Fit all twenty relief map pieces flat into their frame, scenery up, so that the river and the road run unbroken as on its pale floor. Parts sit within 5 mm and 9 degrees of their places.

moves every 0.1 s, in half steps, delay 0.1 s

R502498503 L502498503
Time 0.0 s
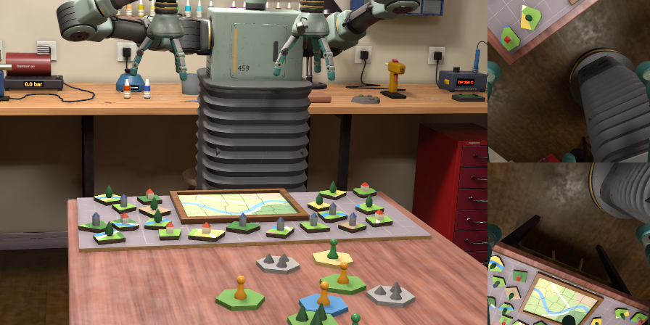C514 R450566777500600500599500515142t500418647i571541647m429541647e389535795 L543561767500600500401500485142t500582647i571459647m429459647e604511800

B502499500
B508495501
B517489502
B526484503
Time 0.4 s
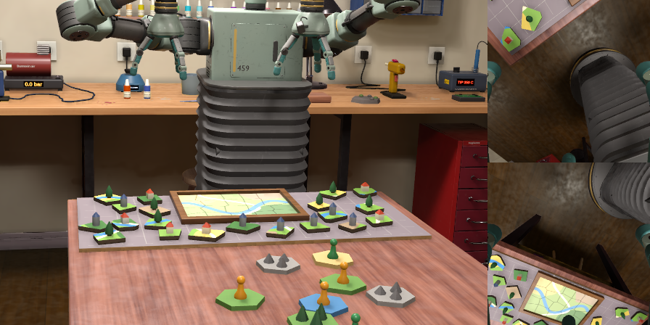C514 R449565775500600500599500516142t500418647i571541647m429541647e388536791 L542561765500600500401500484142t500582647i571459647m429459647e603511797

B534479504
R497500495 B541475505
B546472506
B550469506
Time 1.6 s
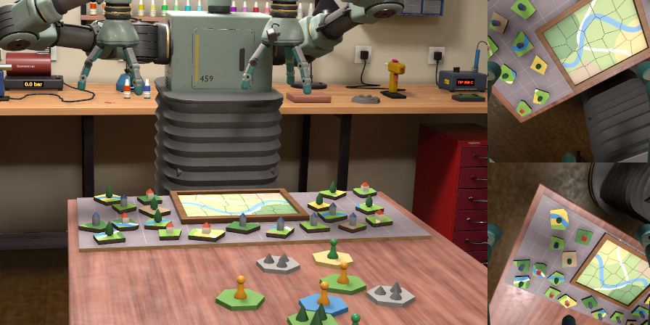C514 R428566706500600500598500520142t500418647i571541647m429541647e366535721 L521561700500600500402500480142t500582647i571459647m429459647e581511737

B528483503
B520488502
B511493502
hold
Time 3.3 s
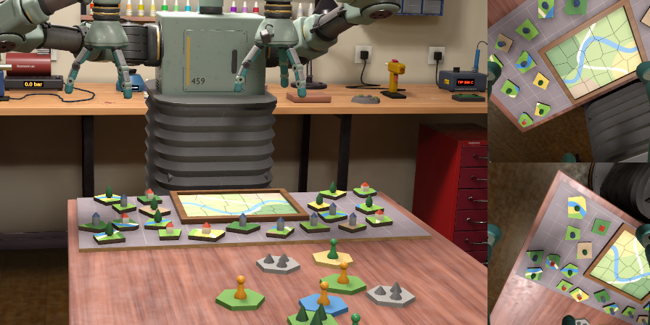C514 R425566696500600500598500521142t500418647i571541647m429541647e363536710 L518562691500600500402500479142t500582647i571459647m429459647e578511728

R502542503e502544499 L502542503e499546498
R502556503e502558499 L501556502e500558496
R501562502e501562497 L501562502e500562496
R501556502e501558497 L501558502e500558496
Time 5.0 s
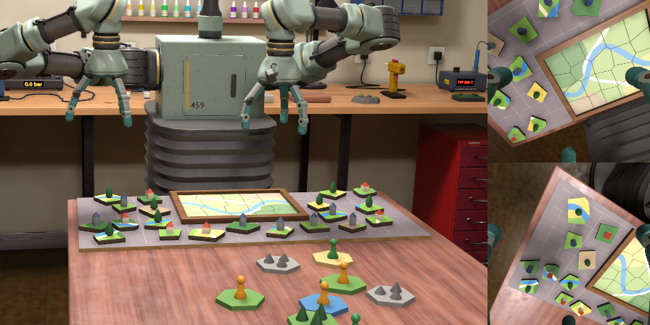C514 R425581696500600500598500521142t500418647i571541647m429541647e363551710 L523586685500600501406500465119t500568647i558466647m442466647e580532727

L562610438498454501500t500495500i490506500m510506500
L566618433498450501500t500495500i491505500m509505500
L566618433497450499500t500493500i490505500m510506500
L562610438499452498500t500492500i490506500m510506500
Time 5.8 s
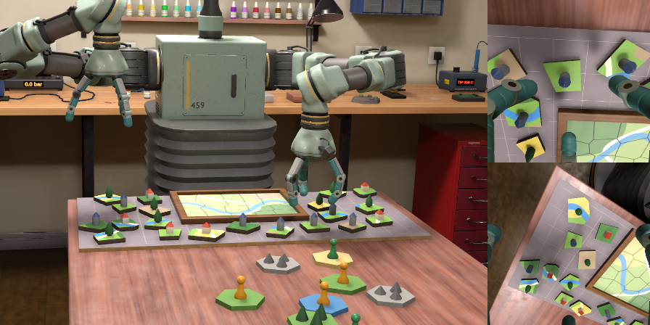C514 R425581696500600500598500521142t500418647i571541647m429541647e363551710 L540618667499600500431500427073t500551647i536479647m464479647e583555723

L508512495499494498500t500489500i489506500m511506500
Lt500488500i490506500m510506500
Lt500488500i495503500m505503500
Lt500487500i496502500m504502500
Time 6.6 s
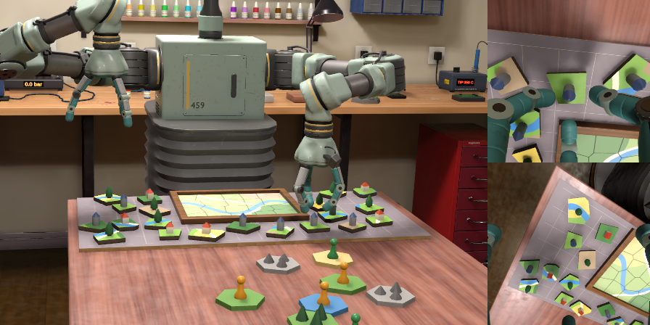C514 R425581696500600500598500521142t500418647i571541647m429541647e363551710 L541620666500600500433500426034t500531646i519489645m481489645e583556722

Lt500490498i492504497m508504497
Lt500490497i489506495m511506495
Lt500503501i505497502m495497502
Lt500504503i509495504m490495504
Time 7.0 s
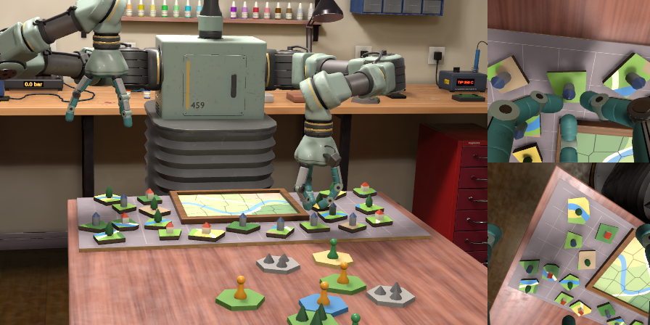C514 R425581696500600500598500521142t500418647i571541647m429541647e363551710 L541619666500600500433500426018t500522644i513492643m488493643e583556723

Lm490494504
hold
L503506501t500495500i498502500m503501500
L504522500t500496499i496503499m504503499
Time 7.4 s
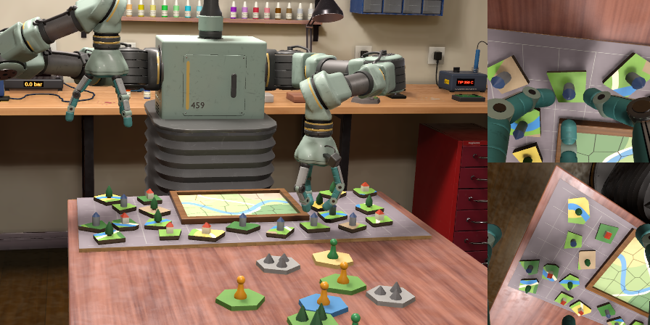C514 R425581696500600500598500521142t500418647i571541647m429541647e363551710 L541619666500600500433500426033t500525647i521488647m479487646e583556723

L503534498t500497500i497502500m502501500
L502538499t500497499i497501499m502502499
L503530501t500493498i493504497m507504497
L501520502498498501500t500499500i498501500m501501500
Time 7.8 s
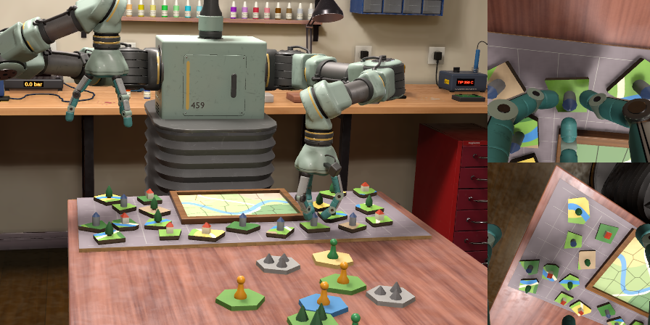C514 R425581696500600500598500521142t500418647i571541647m429541647e363551710 L542626665500600500433500426019t500518645i515491645m485491645e583559722

L501512502t500497499i495503499m505502499
Lt500503501i504498502m497498502
L501500502500500500500
hold
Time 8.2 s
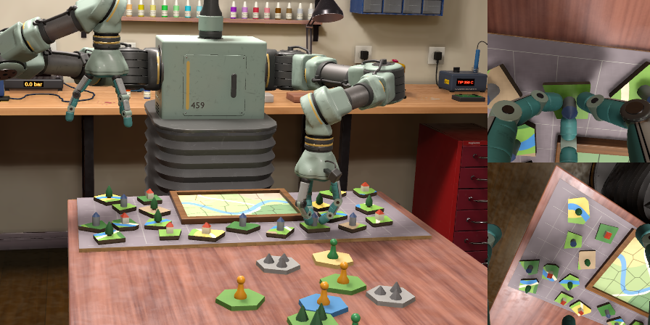C514 R425581696500600500598500521142t500418647i571541647m429541647e363551710 L542627665500600500434500425023t500520646i517490646m483490646e583561722

hold
hold
R501506506500490500500t500508500i493496500m507496500 L502498503t500496500i496502500m504502500
R501516509500478500500t500512500i490494500m510494500 L502500503t500494500
R500528512500466500500t500511500i490494500m510494500 Lt500496500i496502500m504502500
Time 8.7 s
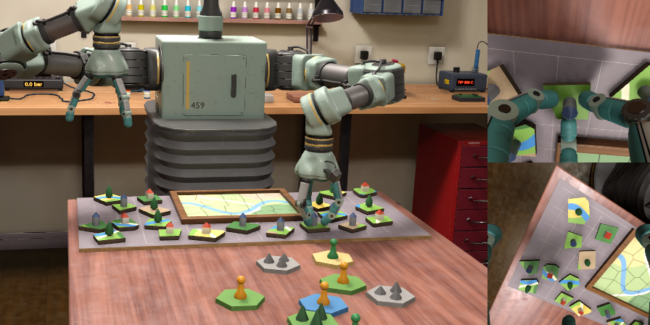C514 R425582696500600500597500524138t500423647i567538647m433538647e363552710 L542627665500600500434500425021t500519646i517491647m484490646e583561722

R500534512500458500500t500508499i491495499m509495499 Lt500496500i496502500m504503500
R500536512500454500500t500506500i491495500m509495500 Lt500496500i496502500m504503500
R500538512500454500500t500505500i491495500m509495500 L499496503t500499500i498501499m502501499
R500538512500454500500t500506500i490494500m510494500 L499484503t500497498i495503497m506503497
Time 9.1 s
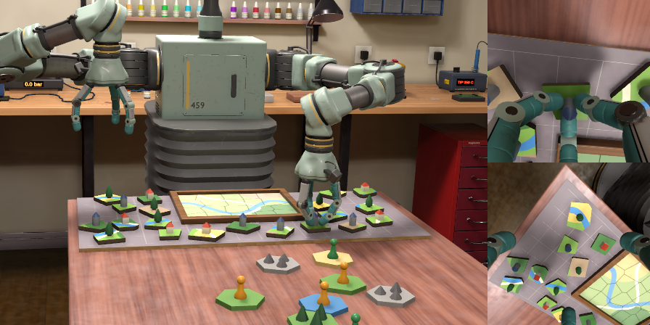C514 R425588698500600501589500546111t500434647i554531647m446531647e361555711 L542628665500600500434500425013t500514647i512493647m487492647e583561722

R501538513500454500500t500507500i490494500m510494500 L495466503500498500500t500494496i491505494m509506494
R501538513500452500500t500508500i490494500m510494500 L484444505500490500500i492505496
R500538514500452500500t500508500i490494500m510494500 L468432508500478500500t500493497
R498538513502452499500t500508500i490494500m510494500 L440436514500460500500m508505496
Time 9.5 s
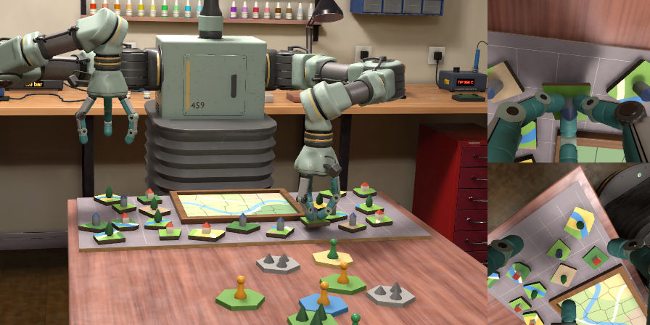C514 R425594700500600501573500568087t500443647i543525647m457525647e360558713 L540622666500600500436500423010t500514646i511494645m489493646e582556722

R500538512502454499500t500508500i490494500m510494500 L416448520500444500500i492504496
R500538512502454499500t500508500i489494500m511494500 L391468525500430500500e444502467
R501538513500454500500t500511500i489494500m511494500 L379482526500420500500e434518461
R500538514500452500500t500512500i490494500m510494500 L371494528500414500500t500493497m508506495
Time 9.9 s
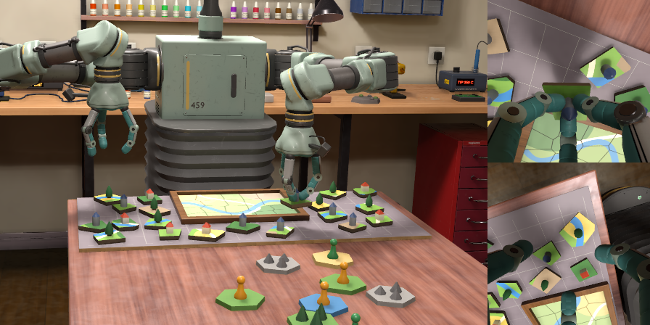C514 R425602701500600502549498587058t500455647i529517647m471517647e358560714 L523614669500600500469500405010t500513646i511494646m489493646e574555717

R501538513500452500500t500512500i495497500m505497500 L370496529500412500500t500492496i490505494m510507494
R501538513500452500500t500512500i497498500m503498500 L370498529500412500500t500491496i489506494m511508494
R501538513500454500500t500503499i498499499m502499499 L370498529500412500500t500490495m512508493
R500538512499454498500t500503499i493496498m507496498 L373498530500414500500
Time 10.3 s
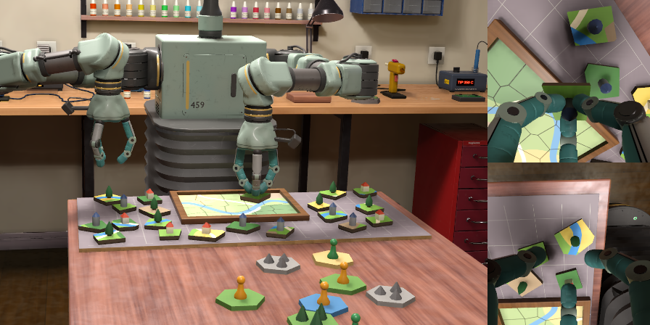C514 R425608703500600502526498596041t500468647i523513647m477513647e358563715 L504614673501600500513500401010t500513646i511494645m489493646e560559711

R500538512501454497500t500504500i499500500m501500500 L378498527498418501500m511508493
R500538512502452499500t500504500 L397508524498430501500
R501536513502454499500t500504501 L417520518498442501500
R503532512500458500500t500501499i498499499m502499499 L445538513500460500500
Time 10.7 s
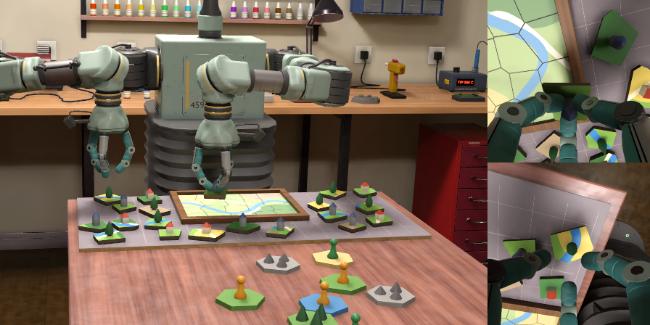C514 R424616705500600503496497600036t500472646i522513647m478513647e357565716 L483615677501600500558500419010t500513646i511494645m489493646e546563708

R502526511500468500500t500502500i501500500m499500500 L466548509500476500500t500494497i493504497m507506496
R501516506500480500500 L485540507500488500500
R500506504500490500500
Lt500493497
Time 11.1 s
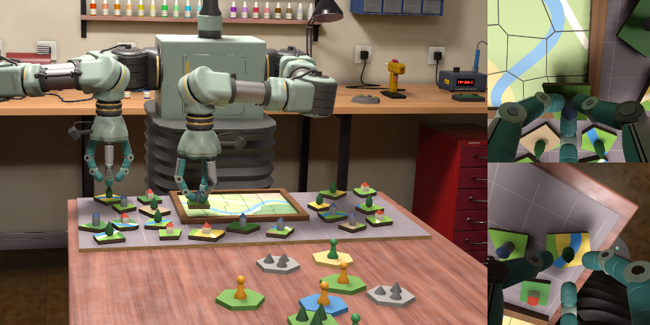C514 R425620706500600503482497598035t500474646i522513646m478513646e356567716 L478622678501600500567500425010t500514646i511494646m489493646e542568707

hold
hold
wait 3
R502494503
hold
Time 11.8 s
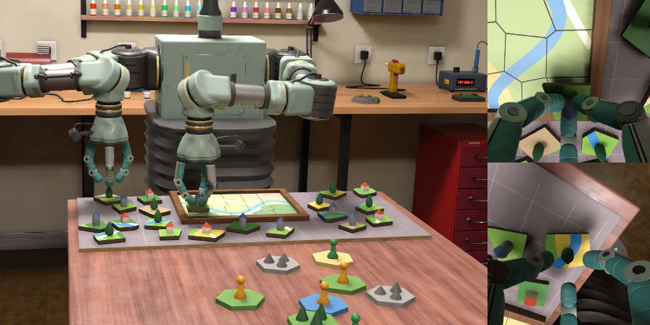C514 R425620706500600503481497598035t500474646i522513646m478513646e356567716 L478622678501600500567500426010t500514646i511494646m488493646e542568707

hold
hold
hold
R501514502t500505500i496498500m504498500 L501498502497496499500
R501528502 L502500503497494499500
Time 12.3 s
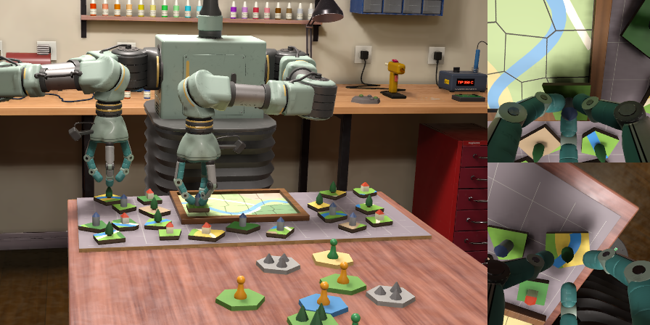C514 R425619706500600503481497598035t500474646i522513647m478513647e356567716 L478622678501600500567500426010t500514646i511494646m488493646e542568707

R501536502t500501500i499499500m501499500 L502508503497494499500
R501532502t500504499i494497498m506497498 L502514503
R501524502t500499500i499500500m501500500 L500518500
R501516502t500504499i495497498m505497498 L499516498
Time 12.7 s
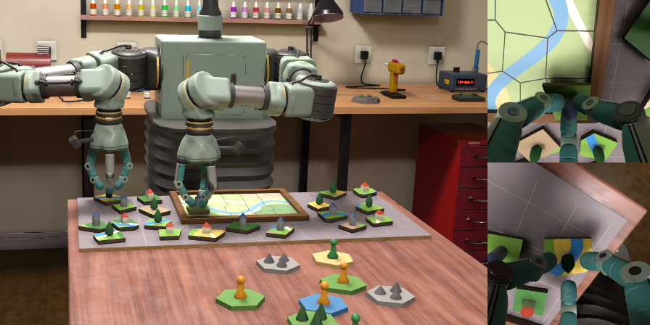C514 R425625706500600503481497598025t500479646i518510646m482510646e356570717 L478624678501600499569498428010t500514646i511494646m488493646e542570707

R501508502t500507497i492495496m508495496 L499510498
Rt500508497i491494496m509494496
Rt500497501i504502502m496502502
Rt500494503i507504504m493504504 Li493505496m507507496
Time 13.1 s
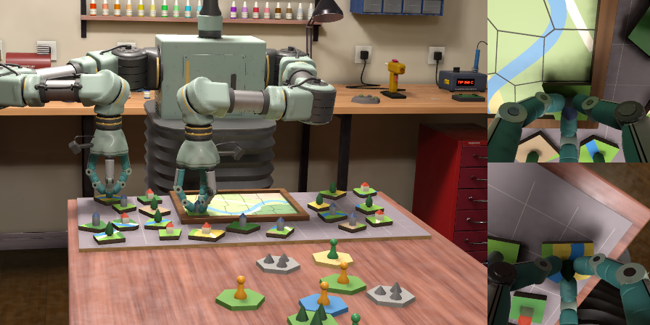C514 R425627706500600503481497598013t500483644i512507644m488507644e356570717 L478626678501600499569498428010t500514646i511494646m488493646e542571707

Rt500494503i508505504m492505504
Rt500498501i503502501m497502501
R501498502t500505500i495498500m505498500 Lt500496498i497502498m504503498
Lt500499500i500499500m500499500
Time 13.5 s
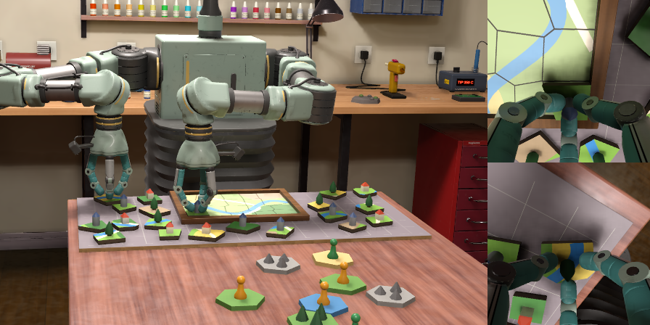C514 R425627706500600503481497598027t500478647i519511647m481511647e356570717 L478626678501600499569498428010t500514646i511494646m488494646e542571707

R501500502t500506500i495497500m505497500 L501496502t500501500i501499500m499499500
Rt500505500i495497500m505497500 Lt500503500i502499500m498499500
Rt500502499i497498499m503498499 Lt500504500i503498500m497499500
Rt500505497i492495496m507496496 Lt500508500i508496500m493496500
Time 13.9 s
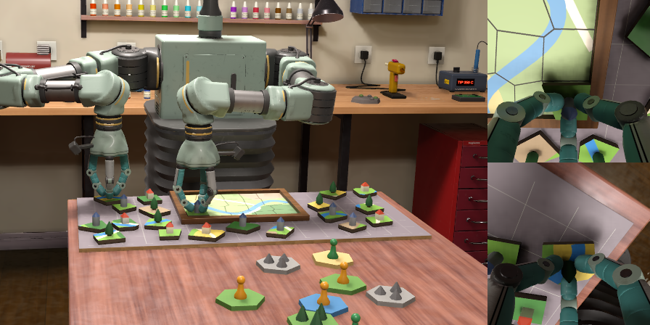C514 R425628706500600503481497598013t500485647i513508647m487508647e356570717 L478626678501600499569498428015t500516646i513492646m487492646e541571707

R502490503t500509496i488493493m512493493 L499494503t500509500i509495500m492495500
R504476502t500511495i486492492m513492492 L499488503m493496500
R511456503500502500500 L502474503
R525436499500506500500 L504460502500502500500
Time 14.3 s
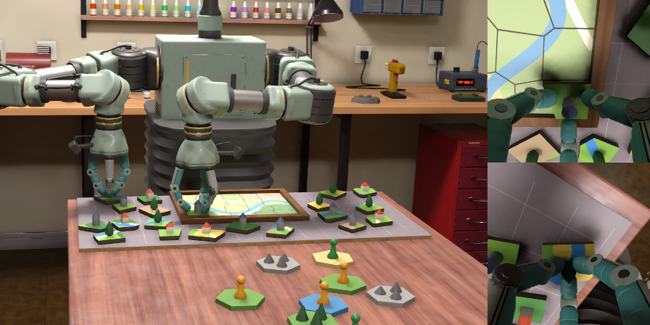C514 R425625706500600503481497598010t500486646i511507646m489506646e356569716 L478625678501600499569498428034t500525646i522488646m478487646e541570707

R547432499500514500500 L511452498500510500500e502476499
R572438495500522500500 L518456491500522500500
R593456494500528500500 L533468482500538500500
R608476492500532500500 L546480471500556500500
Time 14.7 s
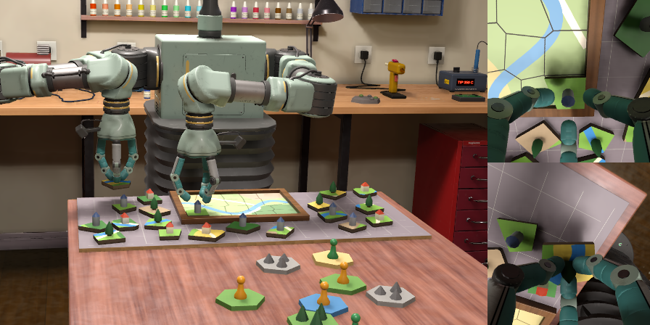C514 R435615705500600503491497600010t500486646i511507646m489506646e366566706 L480618676501600499561498421035t500526646i522487646m478487646e543565707

R615488492500536500500 L556490465502570499500
R618496493500536500500 L559496463503576501500
R618498493500538500500 L561496462503578501500
R617498495500536500500 L562498464501578502500
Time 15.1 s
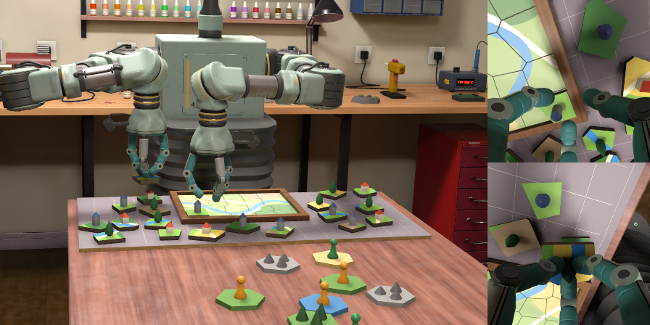C514 R452614703500600503509497600010t500486646i511507646m489506646e386568693 L488617671501600500529499404035t500526646i522487646m478487646e548561708

R610504495497534499500 L559496463500578500500
R592512497497528499500 L560500465500578500500
R569528497499522498500 L553504467500570500500
R544544499500514500500 L544512475498556501500
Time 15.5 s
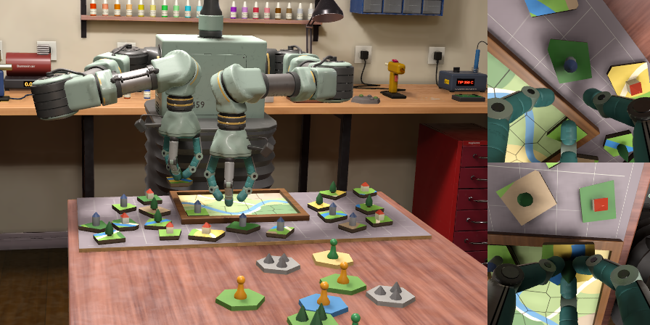C514 R470616702501600502529498596010t500486646i511507646m489506646e403571687 L499618663500600500480500402035t500526646i522487646m478487646e553558709

R524544501500508500500 L528514485498538501500
R511530503i488491492m512493493 L515508493500520500500
hold
R501502502 L503498501500502500500
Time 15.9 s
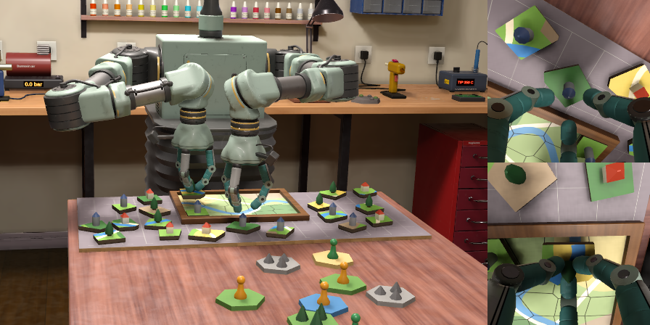C514 R473622702500600502533498594010t500486646i511507646m489506646e406576687 L503620661500600500464500407035t500526646i522487646m478487646e554558709

hold
hold
R503498501498500501500 L501514502t500497500i497501500m503502500
R503500501497502502500 L503528501t500496500i497502500m504502500
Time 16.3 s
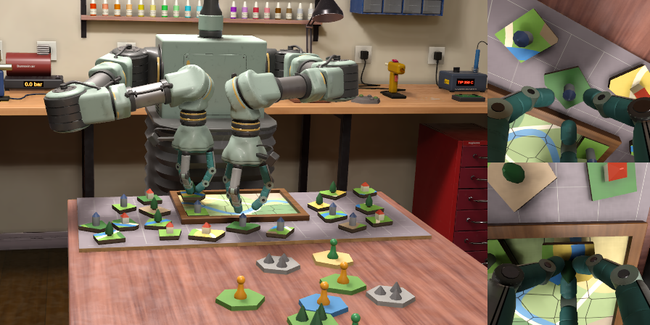C514 R473622701501600502533498595010t500486646i511506646m489506646e406576687 L503620661500600500464500407035t500526646i522487646m478487646e554558709

R503508501 L503538501t500496500i497502500
R501514502 L503534501i497502499m503502499
R499518503 L501526502t500495498i493504497m507504497
R498518501 L501516502t500499500i499501500m502501500
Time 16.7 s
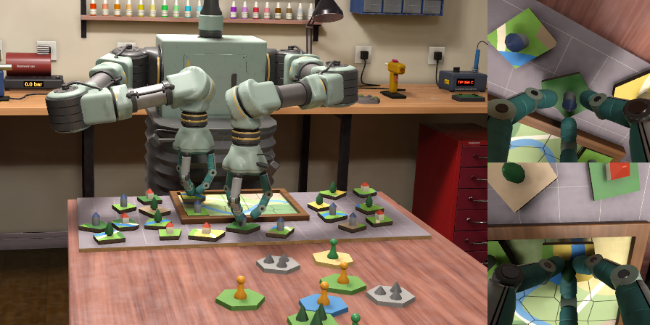C514 R474625701500600501534499594010t500486646i511506646m489506646e406577687 L503626661500600500464500407024t500520646i517490645m483490645e554562709

Lt500496498i495503498m505503498
Lt500501501i501499501m499499501
R499500503 Lt500502501i502498501m497498501
Li503498502m496498502
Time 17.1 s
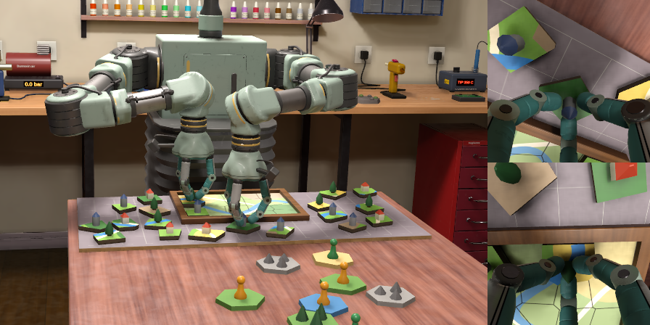C514 R473626701500600501533499594010t500486646i511506646m489506646e406578687 L503627661500600500464500407019t500519645i515491645m485491645e554563709

hold
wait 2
Rt500508496i491493494m509495495 L499498503t500497500i497502500m503502500
R501496502t500503499i497498499m503498499 L499500503t500491500i496502500m504502500
Rt500499500i501500500m499500500 Lt500496500i496502500m504502500
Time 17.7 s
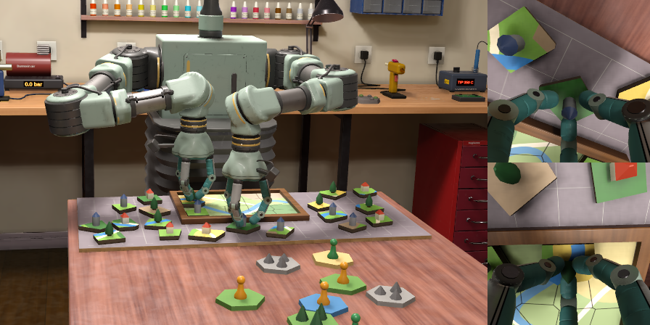C514 R473626701500600501533499594010t500486646i512506646m489506646e406578687 L503627661500600500464500407022t500519646i517490646m483490647e554563709

Rt500498500i502501500m498501500 L501500502500502500500t500496500i496503500m504502500
Rt500497500i503501500m497502500 Lt500497500i496503500m504502500
R501496502t500496500i503502500m496502500 L502496503t500499500i500501500m501501500
R499490503t500490500i509505500m491505500 L500482504t500497498i495503497m505503497
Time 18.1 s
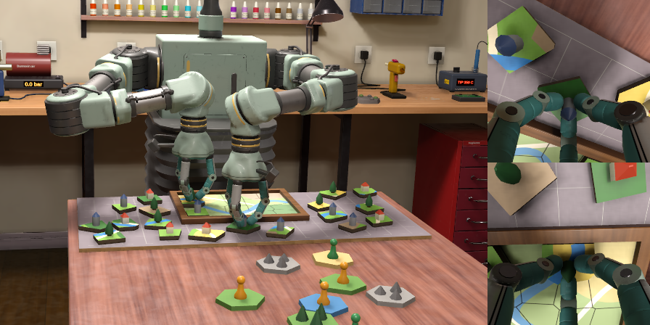C514 R473626701500600501533499594016t500483647i514508647m486508646e406578687 L503628660500600500463500407013t500514647i513493647m487492647e554563709

R499482503t500492500 L503466505500496500500t500493496i490505494m510506494
R499468503 L505444508500486500500t500490495i487507492m513508492
R498456501 L512432516500472500500m512507493
R491454494498506501500m499501500 L519434526500450500500e527476509
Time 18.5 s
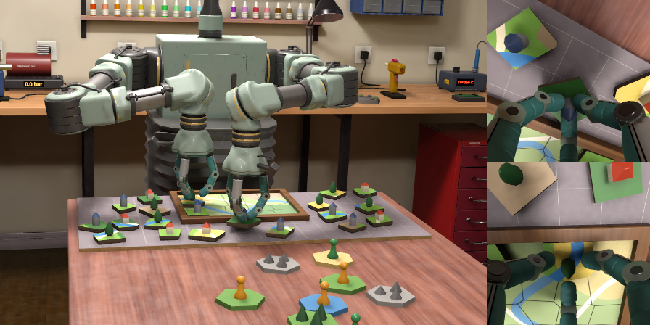C514 R473622701500600501533499594034t500475647i522512647m478512646e406575687 L504621661500600500469500405010t500512645i511494645m488494646e555559710

R482460486498512501500 L529446536500430500500i489506494
R474474481501518502500 L535468544500412500500
R472486477500520500500 L541484550500400500500
R469494477500520500500 L543494554500392500500
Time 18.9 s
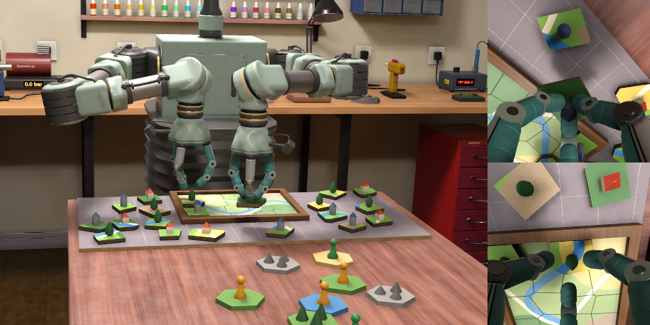C514 R469617698499600501541500591035t500474647i523513647m478513646e402572687 L509614668500600500514500401010t500512645i511494645m488494646e564558712

R469498477500518500500 L545496554500388500500
R469498477500518500500 L545496554500388500500
R470498479498518501500 L544498555502388499500
R469498477498520501500 L544498555502388499500
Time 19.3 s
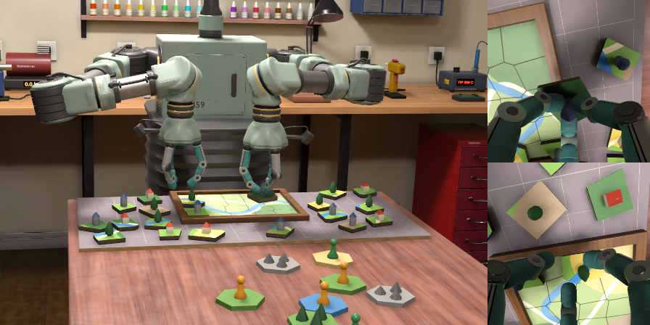C514 R464617694500600501551499586035t500474647i523513647m478513646e396572689 L517614676500600500571500429010t500512645i511494645m488494646e574562717

R469498477498520501500 L544498555500388500500e548542529
R469498477500520500500 L544498552500392500500
R470498479499520498500 L541500550500398500500
R470500479499518498500 L534508543500412500500
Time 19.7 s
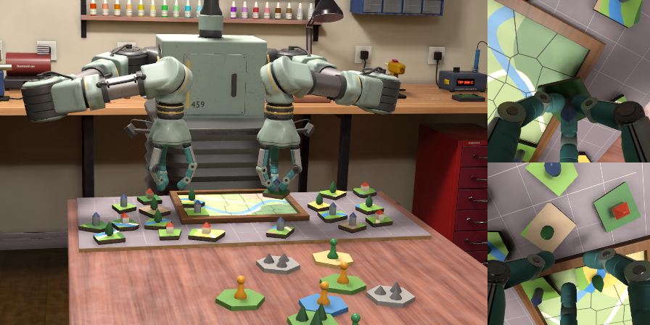C514 R460617690499600501559500581035t500474647i523513647m478513646e390572691 L523614684500600500597500477010t500512645i511494645m488494646e582568722

R470502479497518499500 L527520535500430500500
R472508477498518501500 L518538524500452500500
R477512482500516500500 L512548516502470499500
R483512487 L505538508
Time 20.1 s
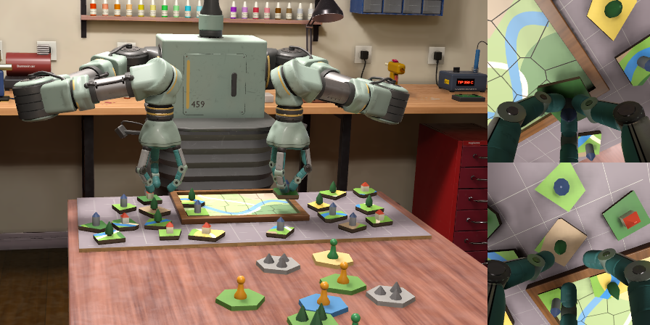C514 R455618686500600500568500574035t500474647i523513647m478513646e386572694 L527618689500600500599500516010t500512645i511494645m488494646e586575725

L503520505
R497500499
hold
hold
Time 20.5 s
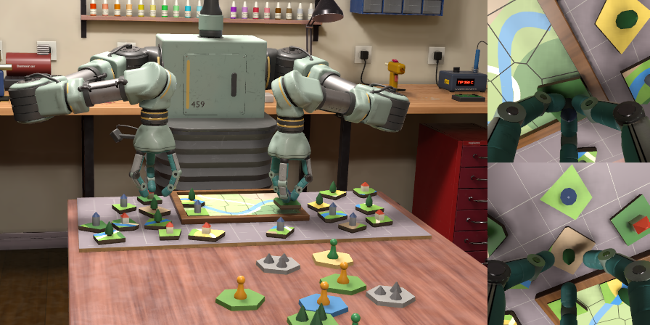C514 R453620685500600500570500572035t500474647i523513647m478513646e385573694 L528622690501600500598499520010t500512645i511494645m488494646e586577725

R502512503t500501500i499499500m501499500 L497500502498500501500
R502526503t500504499i494497498m505497498 L495502503
R500534504t500503500i497499500m502499500 L495510503
R500532504t500502499i497499499m503499499 L498516501
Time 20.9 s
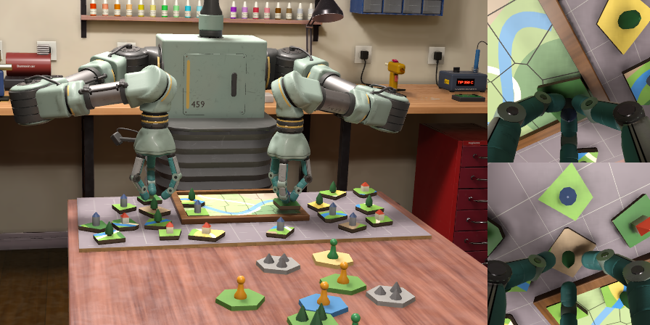C514 R453624685500600500570500572028t500477646i519511646m480511646e385575695 L527624690500600500598500520010t500512645i511494645m488494646e586578726

R499524503t500506498i493496497m507496497 L502520499
R501516502t500501500i499500500m500500501 L504518500
Rt500503499i496498499m503498499 L504512500m513506493
R501502502t500498501i503501502m498501502
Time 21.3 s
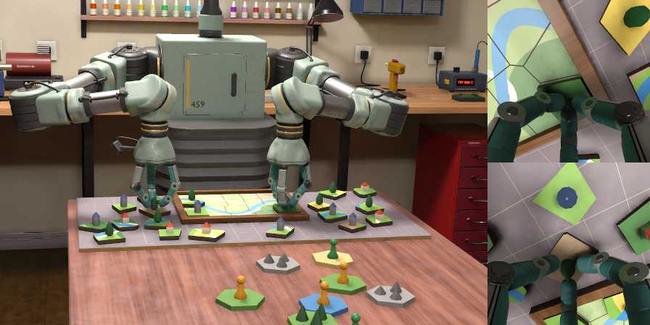C514 R453627685500600500570500572022t500480645i516510645m483510645e384578695 L528627690500600500598500520010t500512645i511494645m488494646e586580726

Rt500501500i498499500m502498500 L501500502
Rt500497501i503501501m498501501
Rt500502500i497498499m503498499
Rt500499501i502501501m498501501
Rt500507501i498499501m503499501 Lt500496498i494503497m506503497
R501498502t500503501i498499501m502499501 L501498502t500501500i499500500m501500500
